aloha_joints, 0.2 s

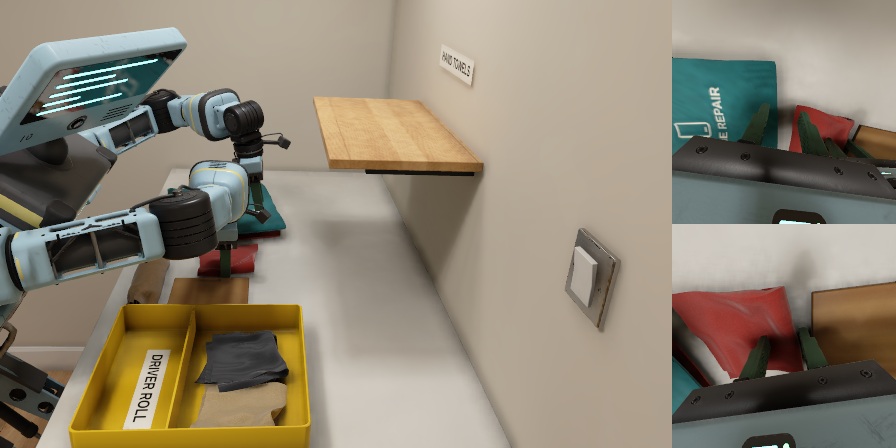R joints 133 -11 -98 78 101 -80 -99, 445 153 18, -1 5 -100, 10 -99 -5, 41. L joints 144 60 -95 110 95 -91 50, 518 311 111, 17 1 -99, 0 -100 -1, 40. Torso joints 280. Base. Camera 529 -1074 661, 12 91 -40, 99 -11 5
[2.506, 1.048, -1.665, 1.928, 1.652, -1.590, 0.875, 0.37, 2.328, -0.186, -1.704, 1.356, 1.765, -1.396, -1.724, 0.38, 0.280, 0.000, 0.000, 0.000]

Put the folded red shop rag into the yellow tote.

[2.506, 1.049, -1.665, 1.928, 1.652, -1.590, 0.875, 0.37, 2.323, -0.188, -1.707, 1.356, 1.760, -1.393, -1.723, 0.38, 0.280, 0.000, 0.000, 0.000]
